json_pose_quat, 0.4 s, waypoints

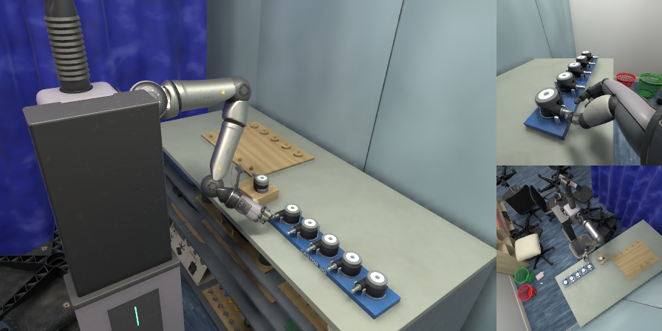R -120 -454 63, -5 -82 -57, -100 6 0, 11, tips 13 23 105, 12 56 106, 6 37 57, -9 34 52. Base. Camera -814 129 763, 70 -50 -51, -56 -83 4
{"arm": {"position": [-0.120, -0.454, 0.063], "rotation": [0.335, 0.609, -0.646, 0.317], "gripper": 0.011, "thumb": [0.013, 0.023, 0.105], "index": [0.012, 0.056, 0.106], "middle": [0.006, 0.037, 0.057], "ring": [-0.009, 0.034, 0.052]}, "base": [0.000, 0.000, 0.000]}

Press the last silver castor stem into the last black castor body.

{"arm": {"position": [-0.120, -0.438, 0.125], "rotation": [0.335, 0.608, -0.645, 0.317], "gripper": 0.029, "thumb": [0.012, 0.011, 0.105], "index": [0.012, 0.068, 0.106], "middle": [0.005, 0.037, 0.063], "ring": [-0.009, 0.034, 0.055]}}
